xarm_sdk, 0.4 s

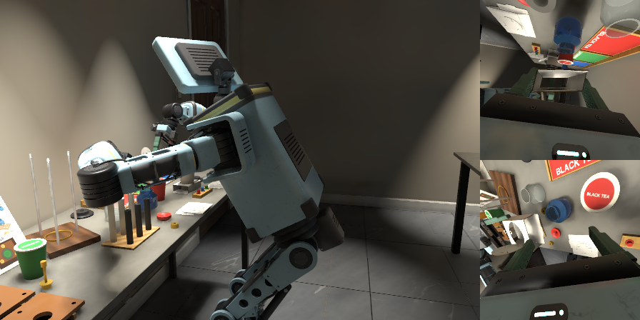R 460 -134 213, 4 51 -86, 0 -86 -51, 106. L 464 68 186, 5 -85 -52, 100 2 6, 83. Base. Camera -306 1271 533, 28 -94 -21, -96 -28 -1
right.set_servo_cartesian([460.3, -134.1, 212.6, -149.1, -2.3, -1.1])
right.set_gripper_position(823)
left.set_servo_cartesian([463.7, 68.4, 186.3, 173.2, 58.1, 85.3])
left.set_gripper_position(642)
base.move(0.0, 0.0, 0.0)

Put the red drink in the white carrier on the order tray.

right.set_servo_cartesian([501.9, -168.7, 146.2, -174.3, -0.5, -0.4])
left.set_servo_cartesian([464.2, 129.4, 185.5, 163.6, 53.8, 78.5])
left.set_gripper_position(632)
base.move(-0.1, 0.0, 0.0)
